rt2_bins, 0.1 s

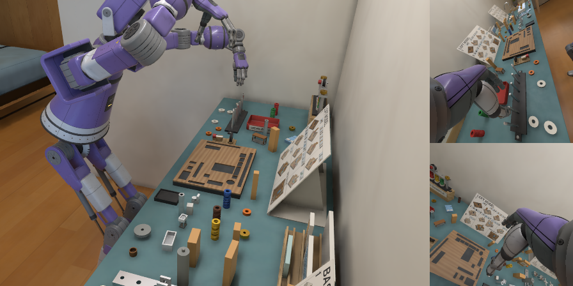R 462 -26 1304, 0 0 -100, 100 0 0, 96, tips 15 -12 123, 21 106 124, 4 106 125, -13 107 122. L 441 545 993, 0 0 -100, -50 86 0, 45, tips 15 -17 124, 24 -77 125, 6 -77 125, -10 -40 66. Base. Camera 759 -1151 1552, -21 86 -47, 96 27 6

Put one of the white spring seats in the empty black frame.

0 128 128 128 128 128 128 0 128 128 128 128 128 128 128 128 128 128 128 128 127 127 126 128 128 130 136 128 128 128 128 128 128 128 128 128 128 128 128 128 128 128
